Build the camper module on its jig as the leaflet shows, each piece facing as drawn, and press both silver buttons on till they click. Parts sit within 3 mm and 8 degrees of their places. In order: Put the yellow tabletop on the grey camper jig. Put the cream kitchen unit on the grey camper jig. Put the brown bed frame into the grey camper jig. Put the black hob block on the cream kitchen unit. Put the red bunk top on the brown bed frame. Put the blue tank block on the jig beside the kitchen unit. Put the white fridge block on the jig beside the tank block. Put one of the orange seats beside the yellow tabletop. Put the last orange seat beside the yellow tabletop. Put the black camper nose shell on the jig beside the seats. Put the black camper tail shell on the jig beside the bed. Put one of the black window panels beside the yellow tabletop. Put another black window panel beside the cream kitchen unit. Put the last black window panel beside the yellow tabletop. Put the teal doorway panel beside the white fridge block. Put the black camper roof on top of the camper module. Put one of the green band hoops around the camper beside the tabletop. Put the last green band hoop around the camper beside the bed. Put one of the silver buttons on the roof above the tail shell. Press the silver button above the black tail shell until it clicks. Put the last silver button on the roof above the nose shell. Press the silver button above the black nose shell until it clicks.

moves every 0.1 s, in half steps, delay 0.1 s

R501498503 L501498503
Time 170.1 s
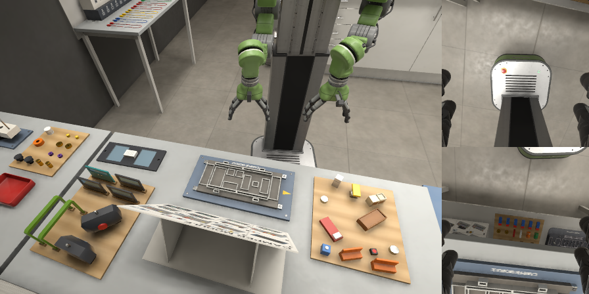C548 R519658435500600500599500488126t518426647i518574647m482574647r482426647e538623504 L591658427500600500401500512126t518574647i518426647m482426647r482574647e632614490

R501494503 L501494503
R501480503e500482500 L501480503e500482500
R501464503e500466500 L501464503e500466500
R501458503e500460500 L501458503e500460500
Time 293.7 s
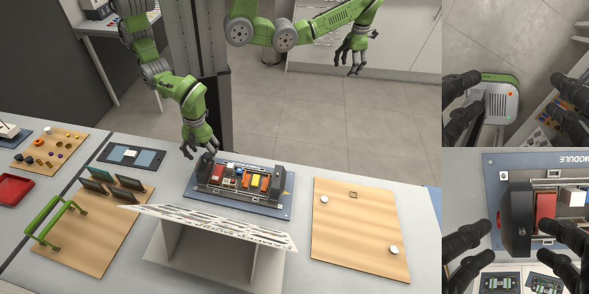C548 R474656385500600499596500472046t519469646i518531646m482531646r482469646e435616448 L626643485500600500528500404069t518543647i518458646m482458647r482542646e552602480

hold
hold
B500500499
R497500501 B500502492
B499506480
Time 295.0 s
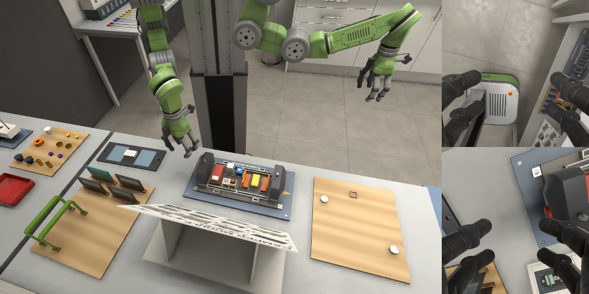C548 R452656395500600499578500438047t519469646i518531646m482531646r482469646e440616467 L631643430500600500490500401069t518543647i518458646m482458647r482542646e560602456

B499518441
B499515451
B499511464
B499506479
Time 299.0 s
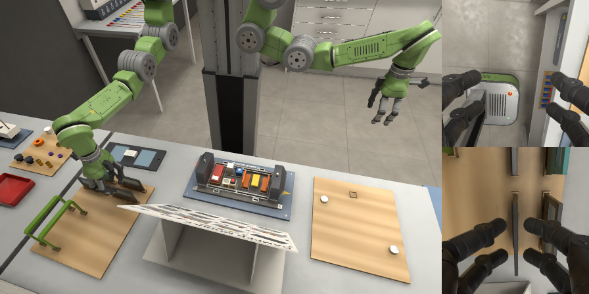C548 R399665364500600500532500595017t519484647i518516647m482516646r482484646e426600436 L627643411500600499476500403069t518543647i518458646m482458647r482542646e561602444

hold
R499504502
R502512501
R502520501500502500500
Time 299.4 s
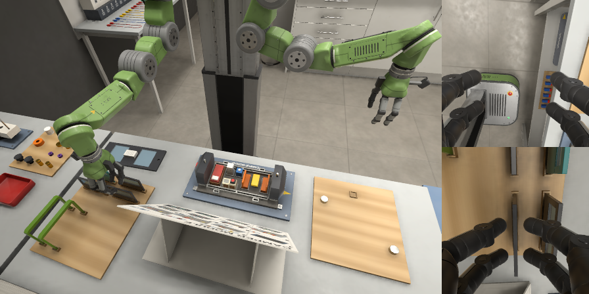C548 R399667363500600500532500595017t519484647i518516647m482516646r482484646e426600436 L627643411500600500476500403069t518543647i518458646m482458647r482542646e561602444

R501522503t500503500i500497500m500498500r500502500
R499518502t500506500i500494500m500495500r500505500
R499514502
R498508504t500506500i500494500m500495500r500505500
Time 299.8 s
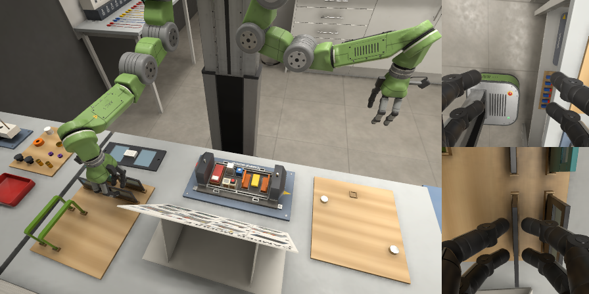C548 R399671363500600500533500595006t519489647i518511647m482512646r482488646e426602436 L627643411500600500476500403069t518543647i518458646m482458647r482542646e561602444

Rt500506500i500494500m500495500r500505500
Rt500506500i500494500m500495500r500505500
Rt500500499i500499499m500498500r500505500
Rt500505498i500494497m500495498r500504498
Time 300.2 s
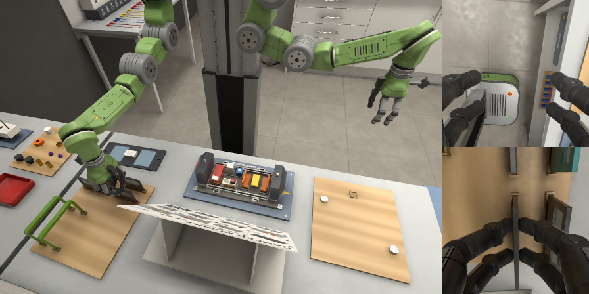C548 R399671363500600500533500595002t519492648i518510648m482510647r482491647e426602436 L627643411500600500476500403069t518543647i518458646m482458647r482542646e561602444

Rt500510495i500486493m500488494r500510494
Rt500515493i500479490m500481491r500517491
R501500503t500516493i500477489m500480490r500519491
Rt500515493i500478489r500518491
hold
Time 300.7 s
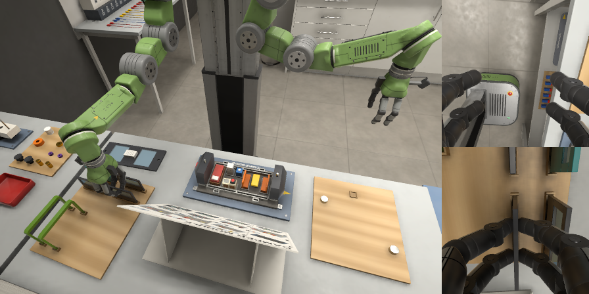C548 R400672363500600500533500595000t519493647i518508647m482508646r482493646e426602436 L627643411500600500476500403069t518543647i518458646m482458647r482542646e561602444

hold
R499488502
R501474503
R508456501
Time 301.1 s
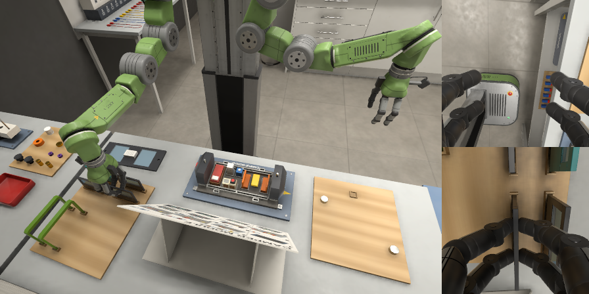C548 R400670364500600500532500595000t519493647i518508647m482508646r482493646e426602436 L627643411500600500476500403069t518543647i518458646m482458647r482542646e561602444

R523442501
R551444502501498498500
R580458501
R598474500
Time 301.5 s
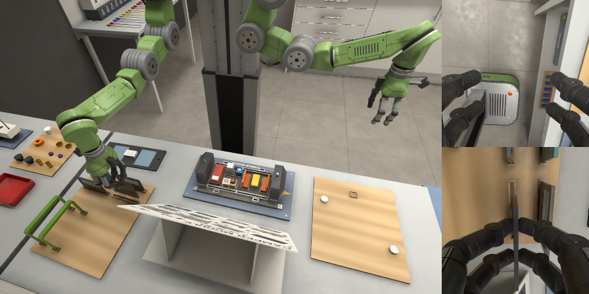C548 R408659363500600500532500595000t519493647i518508647m482508646r482493646e431599438 L627642411500600500476500403069t518543647i518458646m482458647r482542646e561602444

R603488498501500498500
R605496499502498496500
R602498500
R602498500499498497500
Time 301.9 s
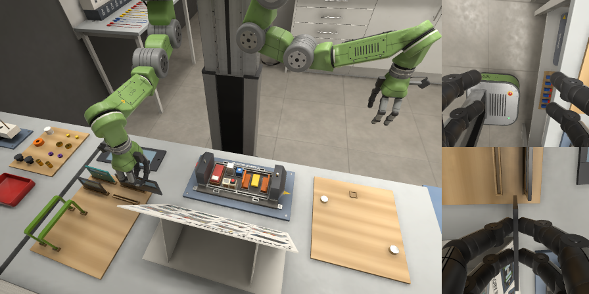C548 R430657363501600500531499595000t519493647i518508647m482508646r482493646e439600439 L627643411500600500476500403069t518543647i518458646m482458647r482542646e561602444

R602498500e537498500 Le500502500
R602500500500498496500
R602498500
R604498500
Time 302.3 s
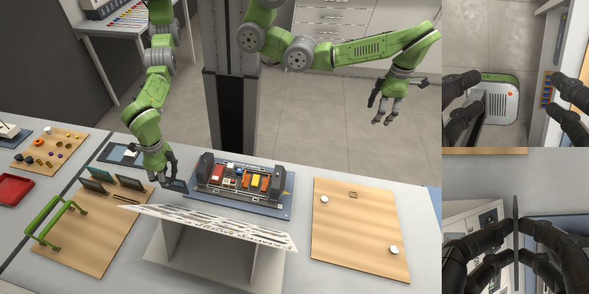C548 R453657362502600500530499595000t519493647i518508647m482508646r482493646e447600439 L627643411500600500476500403069t518543647i518458646m482458647r482542646e561602444

R604498500
R602498500500498496500
R600498499
R602498500
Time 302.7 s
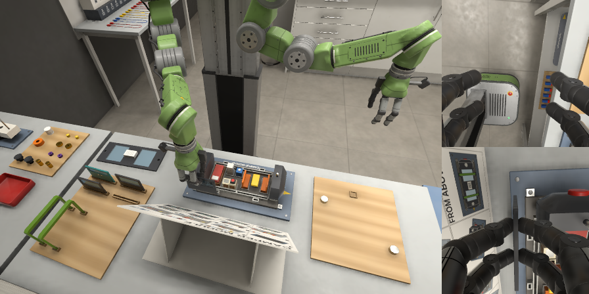C548 R476657361504600500529499596000t519493647i518508647m482508646r482493646e456600435 L627643411500600500476500403069t518543647i518458646m482458647r482542646e561602444

R602498500499498497500
R602500500
R600504501497498497500
R591512501
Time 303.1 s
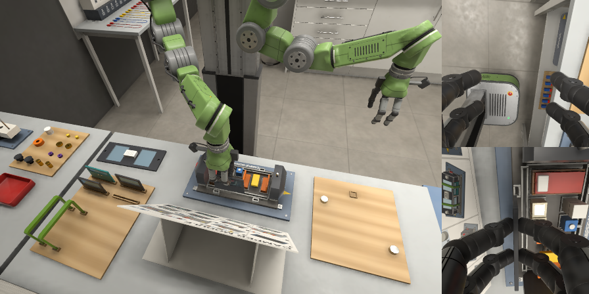C548 R499657360504600500528499596000t519493647i518508647m482508646r482493646e467597431 L627643411500600500476500403069t518543647i518458646m482458647r482542646e561602444

R574518501500500496500
R543520501
R515520500
R499514502
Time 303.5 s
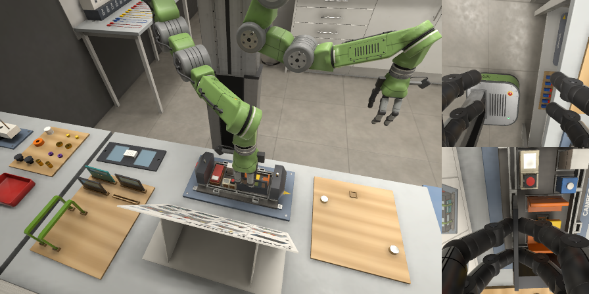C548 R512662360505600501528498596000t519493647i518508647m482508646r482493646e473597428 L627643411500600500476500403069t518543647i518458646m482458647r482542646e561602444

hold
hold
hold
hold
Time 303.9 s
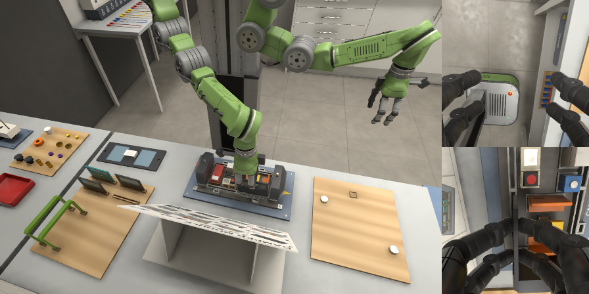C548 R512663360506600500528498596000t519493647i518508647m482508646r482493646e472597429 L627643411500600500476500403069t518543647i518458646m482458647r482542646e561602444

hold
R499498502
R497496501
hold
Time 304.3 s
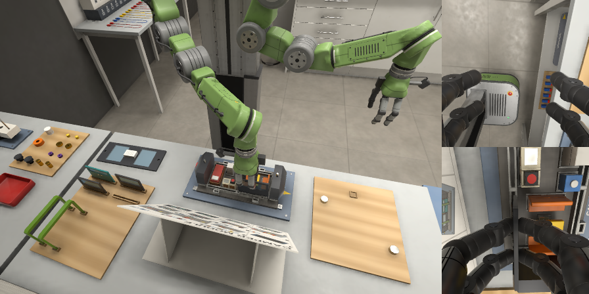C548 R512663360506600500528498596000t519493647i518508647m482508646r482493646e472597428 L627643411500600500476500403069t518543647i518458646m482458647r482542646e561602444

hold
hold
R498500504497498501500
R497504501
R497506501
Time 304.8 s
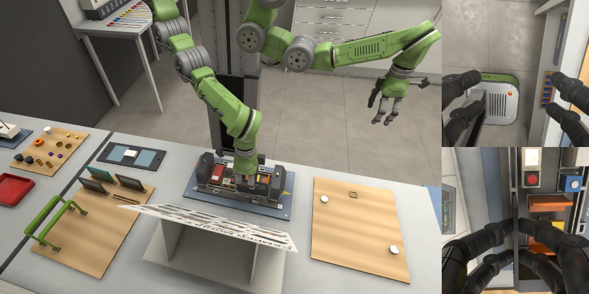C548 R512663360506600499527499596000t519493647i518508647m482508646r482493646e472598429 L627643411500600500476500403069t518543647i518458646m482458647r482542646e561602444

R497508503
R496508505
R496506505
R499506502499500502500
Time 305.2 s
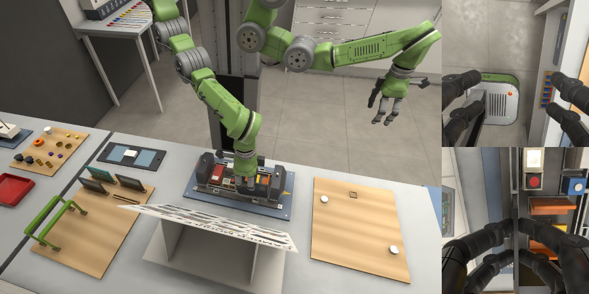C548 R512665360506600499527499596000t519493647i518508647m482508646r482493646e472598429 L627643411500600500476500403069t518543647i518458646m482458647r482542646e561602444

R502508501500500506500
R506508500501500507500
R506508500503500508500
R504504502
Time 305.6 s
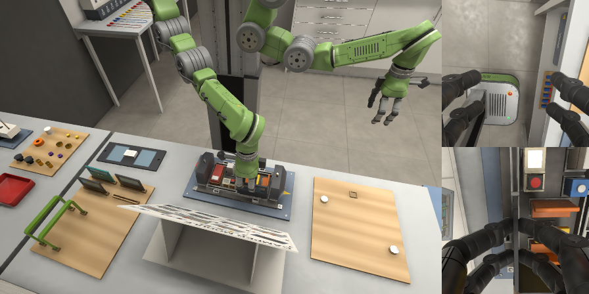C548 R512667360501600500527499596000t519493647i518508647m482508646r482493646e475596426 L627643411500600500476500403069t518543647i518458646m482458647r482542646e561602444

R501500503499500502500
hold
hold
R499500502t500512495i500484493m500485493r500513494
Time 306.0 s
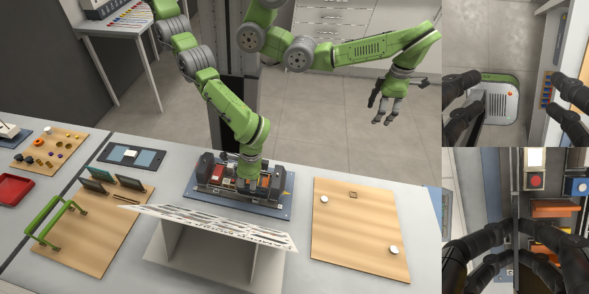C548 R513668360499600501527500596000t519493647i518508647m482508646r482493646e476596426 L627643411500600500476500403069t518543647i518458646m482458647r482542646e561602444

Rt500504498i500494498m500495498r500505498
Rt500499500i500501500m500501500r500499500
Rt500499500i500501500m500501500r500499500
Rt500498500i500501500m500502500r500498500
R498498504t500498500i500502500m500502500r500498500
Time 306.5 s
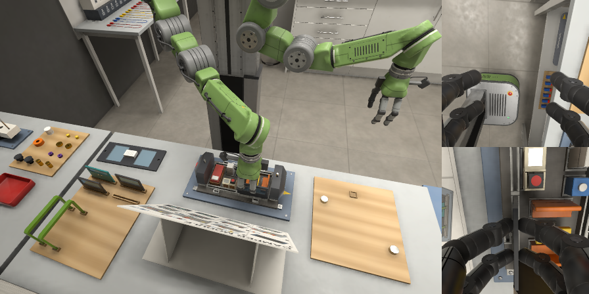C548 R513668359500600501527500596004t519491647i518511647m482510647r482490646e476596426 L627643411500600500476500403069t518543647i518458646m482458647r482542646e561602444

R498486504t500494500i500505500m500505500r500495500
R494472504t500498499i500502499m500502500r500498500
R472464505t500495499i500504499m500505500r500494500
R445464507m500503500r500497500
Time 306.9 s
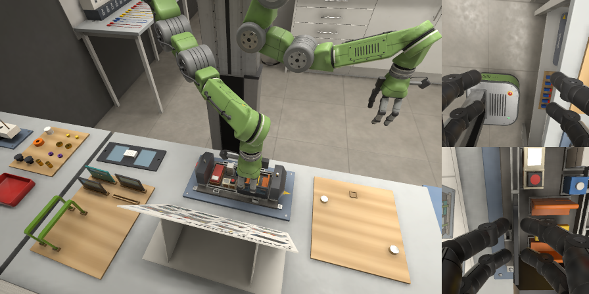C548 R512664360500600500527500596010t519487647i518513647m482513647r482487646e474596428 L627643411500600500476500403069t518543647i518458646m482458647r482542646e561602444

R417474511
R399484514r500499500
R391494512
R391498512
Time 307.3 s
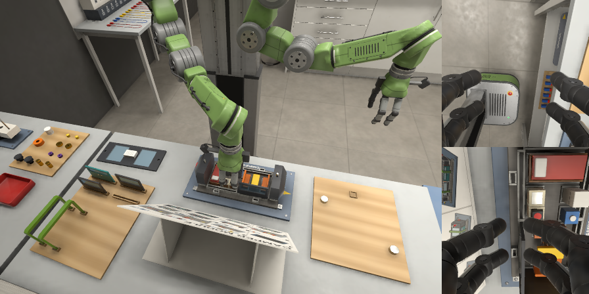C548 R494659361500600500527500596016t519484646i518516646m482516647r482484646e463600434 L627643411500600500476500403069t518543647i518458646m482458647r482542646e561602444

R391500512501502503500
R391500512
R391500512
R388500514500502500500
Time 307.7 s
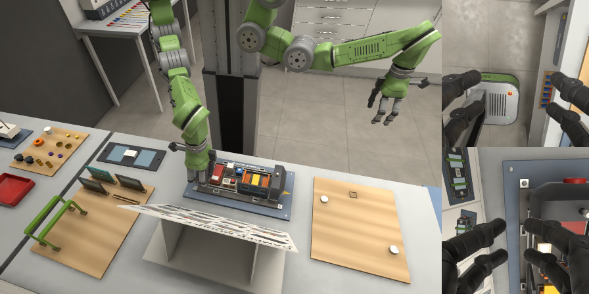C548 R468659364500600500528500596016t519484646i518516646m482516647r482484646e452603440 L627643411500600500476500403069t518543647i518458646m482458647r482542646e561602444

R388500514
R391500512
R391500512
R392498513
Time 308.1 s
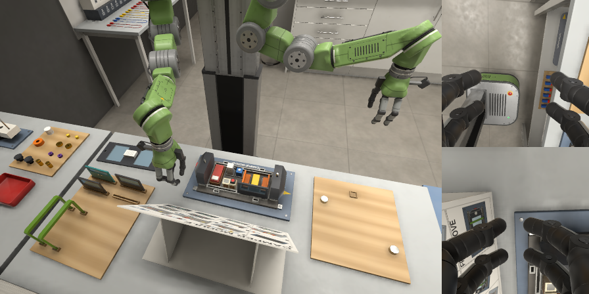C548 R447659366501600500529500596016t519484646i518516646m482516647r482484646e443604444 L627643411500600499476500403069t518543647i518458646m482458647r482542646e561602444

R392500513
R391500511499502502500
R391498512
R392498513
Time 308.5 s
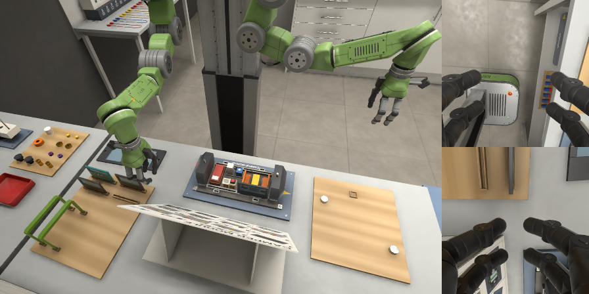C548 R420659369500600500530500596016t519484646i518516646m482516647r482484646e435604444 L627643411500600500476500403069t518543647i518458646m482458647r482542646e561602444

R392498513
R391500512
R391500512499502502500
R392498513
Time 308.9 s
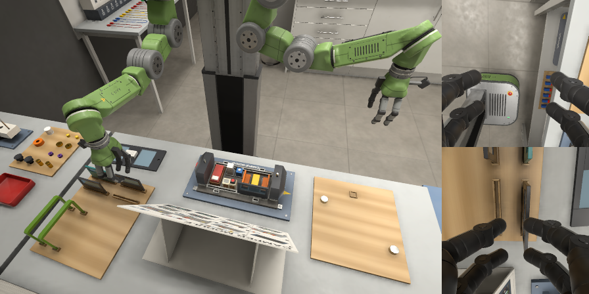C548 R400659371500600500530500595016t519484646i518516646m482516647r482484646e426602443 L627643411500600499476500403069t518543647i518458646m482458647r482542646e561602444

R392500513
R393504511500502500500
R402512511
R417518511
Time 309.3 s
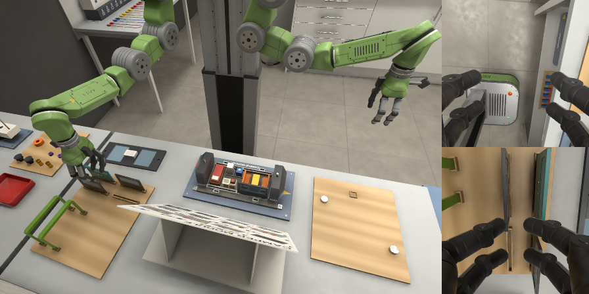C548 R377660373501600500531500595017t519484646i518516646m482516647r482484646e415598439 L627643411500600499476500403069t518543647i518458646m482458647r482542646e561602444

R450522509
R482522506
R497514501
hold
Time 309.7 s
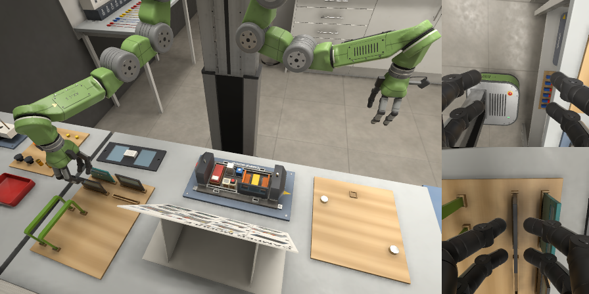C548 R367665374501600500531500595017t519484646i518516646m482516647r482484646e411599438 L627642411500600500476500403069t518543647i518458646m482458647r482542646e561602444

R502498501499500502500
hold
R501500503
R501504503
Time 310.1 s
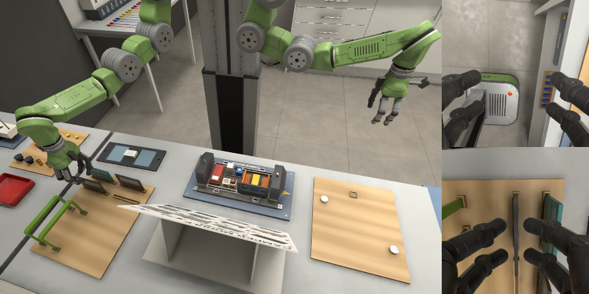C548 R368665374500600500531500595017t519484646i518516646m482516647r482484646e411599438 L627643411500600500476500403069t518543647i518458646m482458647r482542646e561602444

R503510503499502502500
R503518503
R503524503500502500500t500502500i500498500m500497500r500502500
R502520501t500505500i500495500m500495500r500504500
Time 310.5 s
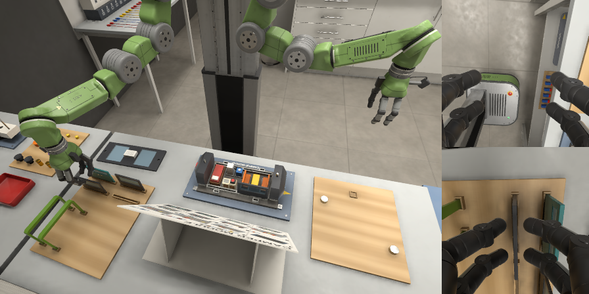C548 R368669375500600500532500595016t519484646i518516646m482516647r482484646e412601438 L627643411500600500476500403069t518543647i518458646m482458647r482542646e561602444

R500514500m500495500r500504500
Rt500505500i500495500m500495500r500505500
R498502504t500504500i500495500m500494500r500505500
Rt500504500i500495500m500494500r500505500
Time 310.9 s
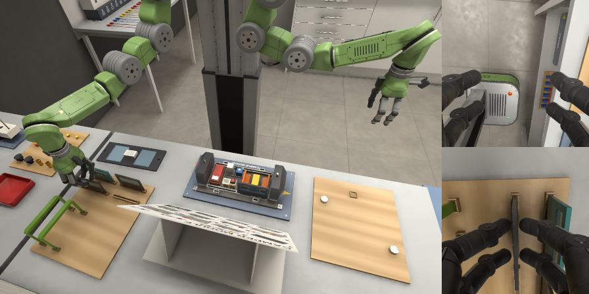C548 R368671374500600500533500595004t519490646i518510647m482510647r482490647e412601438 L627642411500600500476500403069t518543647i518458646m482458647r482542646e561602444

Rt499500500i500495500m500494500r500505500
Rt500503499i500495498m500495498r500504498
Rt500509496i500489494m500488493r500512494
R499494502t500514493i500483490m500482489r500519490
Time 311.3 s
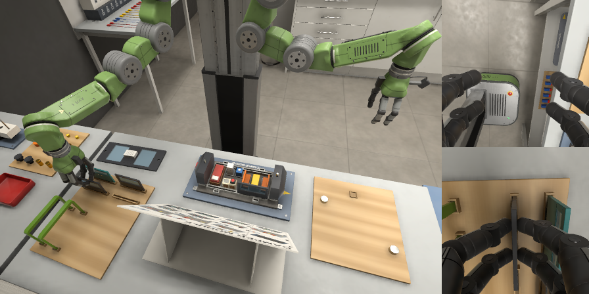C548 R368671374500600500533500595001t519491647i518508647m482508647r482491647e412602438 L627643411500600500476500403069t518543647i518458646m482458647r482542646e561602444

R500480500t500514493i500482491m500481490r500520490
R499460502r500519490
R501440503
R501420503i500482491
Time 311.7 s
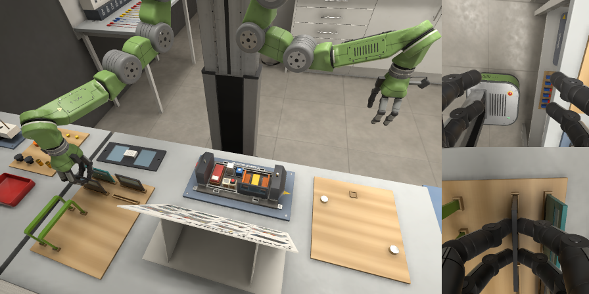C548 R368664374499600499533501595000t519492646i518508646m482507646r482492646e412599438 L627642411500600500476500403069t518543647i518458646m482458647r482542646e561602444

R501404503r500518491
R513404501
R538418498
R566446498501498498500
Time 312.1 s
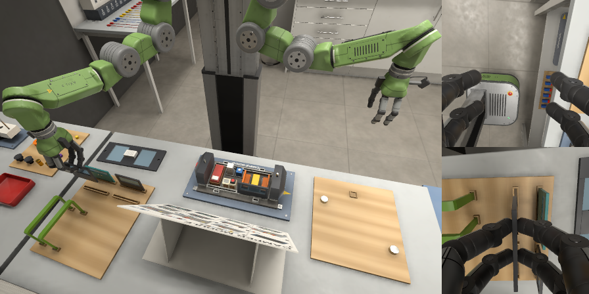C548 R372645374499600499533501595000t519492646i518508646m482507646r482492646e414592439 L627642411500600500476500403069t518543647i518458646m482458647r482542646e561602444

R592474498
R607494498502498496500
R610500496
R607500498
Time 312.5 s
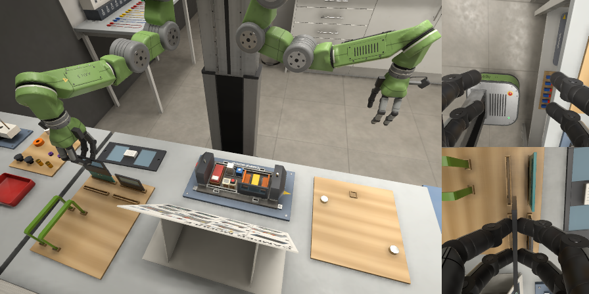C548 R393641373500600499531501595000t519492646i518508646m482507646r482492646e424594442 L627643411500600500476500403069t518543647i518458646m482458647r482542646e561602444

R607500498502498496500
R608502496
R608500496502498496500
R607500498
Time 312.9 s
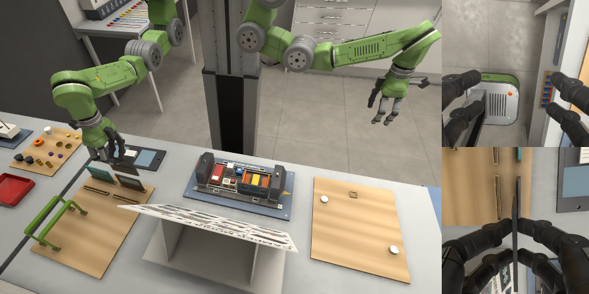C548 R417641371501600499530500595000t519492646i518508646m482507646r482492646e434596445 L627643411500600500476500403069t518543647i518458646m482458647r482542646e561602444

R607500498500498496500e536504507
R607500498e535502504
R606500497
R606498497499498497500
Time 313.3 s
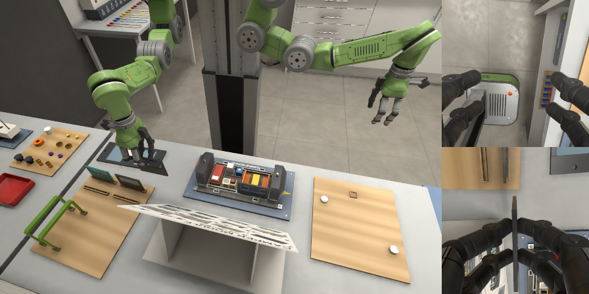C548 R437642370502600499529500596000t519492646i518508646m482507646r482492646e442597445 L627643411500600500476500403069t518543647i518458646m482458647r482542646e561602444

R606498497
R606498497500498496500
R606498497
R606498497
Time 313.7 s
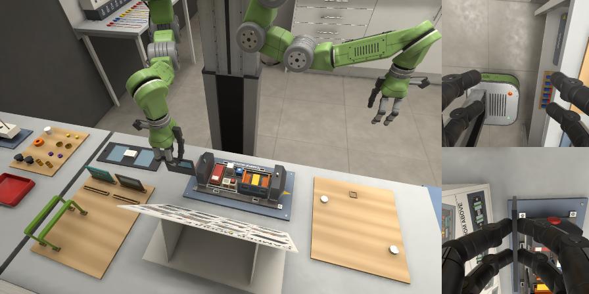C548 R461641369503600499528500596000t519492646i518508646m482507646r482492646e450598443 L627643411500600500476500403069t518543647i518458646m482458647r482542646e561602444

R606498497499498497500
R592516498
R567546500
R537572500499500497500
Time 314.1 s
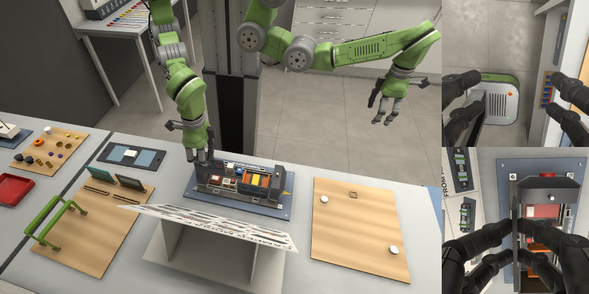C548 R484646368504600500527499596000t519492646i518508646m482507646r482492646e458601440 L627643411500600500476500403069t518543647i518458646m482458647r482542646e561602444

R512582503
R499572502
R495548502
R497526503
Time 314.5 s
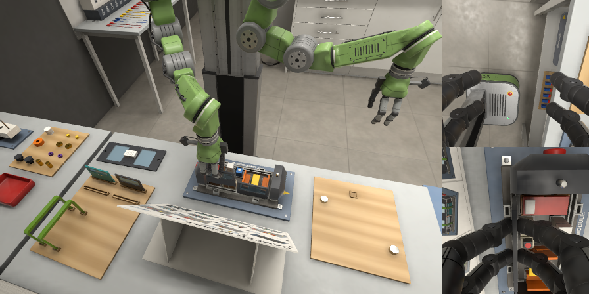C548 R486661367505600500527499596000t519492646i518508646m482507646r482492646e458607440 L627643411500600500476500403069t518543647i518458646m482458647r482542646e561602444

hold
hold
hold
hold
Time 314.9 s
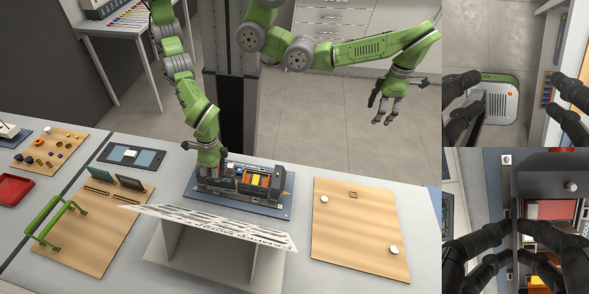C548 R486662368505600499527499596000t519492646i518508646m482507646r482492646e458608441 L627643411500600500476500403069t518543647i518458646m482458647r482542646e561602444

R497502503499500497500
R497504503
R497508503501500498500
R498510504
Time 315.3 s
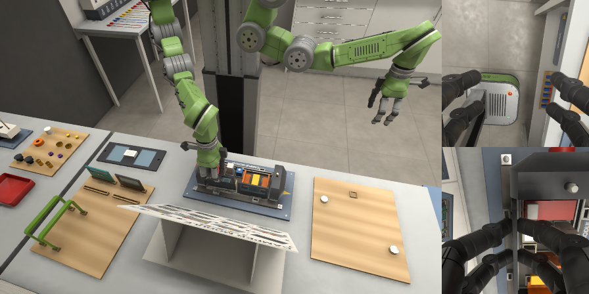C548 R485664368506600499527499596000t519492646i518508646m482507646r482492646e457609441 L627643411500600500476500403069t518543647i518458646m482458647r482542646e561602444

R497508503
R497506503
R498506504501500503500
R501508503500500504500
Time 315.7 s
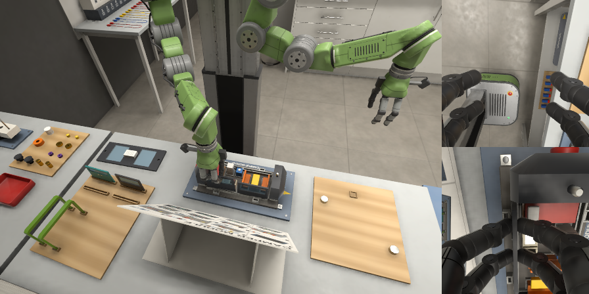C548 R485665368506600500527499596000t519492646i518508646m482507646r482492646e458609441 L627643411500600500476500403069t518543647i518458646m482458647r482542646e561602444

R504508500501500507500
R506508500502500510500
R504504502
R501502503
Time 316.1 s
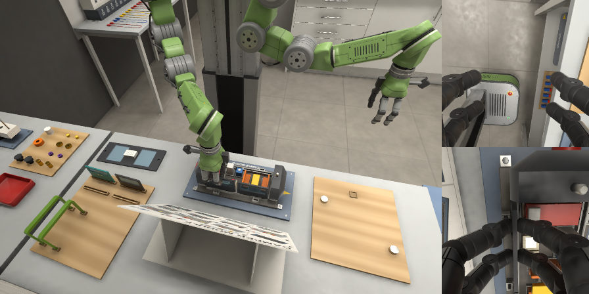C548 R486667368500600501527499596000t519492646i518508646m482507646r482492646e460609439 L627643411500600500476500403069t518543647i518458646m482458647r482542646e561602444

hold
hold
Rt500510495i500486493m500486493r500514493
R499500502t500503499i500495498m500495498r500505498
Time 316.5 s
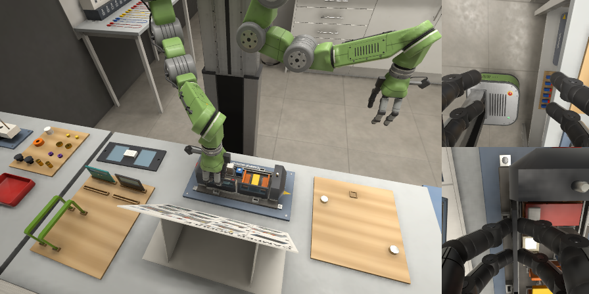C548 R486668368500600501527499596000t519492646i518508646m482507646r482492646e460609439 L627643411500600500476500403069t518543647i518458646m482458647r482542646e561602444

Rt500499500i500501500m500501500r500499500
Rt500499500i500501500m500501500r500499500
Rt500498500i500502500m500501500r500498500
R498498504t500498500i500502500m500502500r500498500
R498486504t500497500i500503500m500503500r500497500
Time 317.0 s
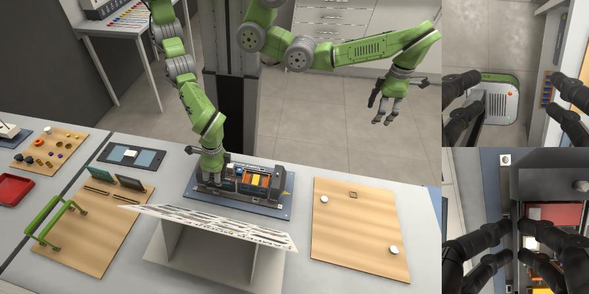C548 R486668368500600501527499596005t519489646i518510646m482510647r482489646e460609439 L627643411500600500476500403069t518543647i518458646m482458647r482542646e561602444

R495474502r500498500
R477462503t500496500i500504500m500505500r500496500
R451460508i500504500
R424472509
